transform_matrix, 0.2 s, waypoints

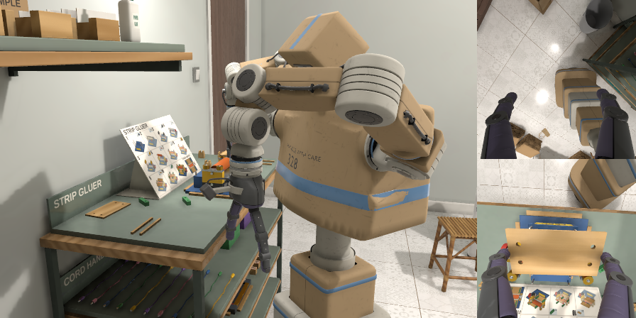R 22 -602 983, 0 0 -100, 67 74 0, 126, tips 0 -82 142, 0 79 144. L 390 219 995, 0 0 -100, 0 -100 0, 126, tips 0 75 146, 0 -74 147. Base. Camera 725 878 1354, -42 -87 -24, -90 44 -1
right matrix: -0.741 0.672 -0.004 0.022 0.672 0.741 0.005 -0.602 0.006 0.001 -1.000 0.983; gripper: 0.126; thumb: 0.000 -0.082 0.142; index: 0.000 0.079 0.144
left matrix: 1.000 0.001 -0.002 0.390 0.001 -1.000 0.001 0.219 -0.002 -0.001 -1.000 0.995; gripper: 0.126; thumb: 0.000 0.075 0.146; index: 0.000 -0.074 0.147
base: 0.000 0.000 0.000

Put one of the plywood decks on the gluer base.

right matrix: -0.741 0.671 -0.007 0.024 0.671 0.741 0.003 -0.602 0.007 -0.003 -1.000 0.983; thumb: 0.000 -0.075 0.146; index: 0.000 0.068 0.148
left matrix: 1.000 0.001 -0.003 0.391 0.001 -1.000 0.000 0.219 -0.003 0.000 -1.000 0.995
base: -0.001 0.000 -0.012
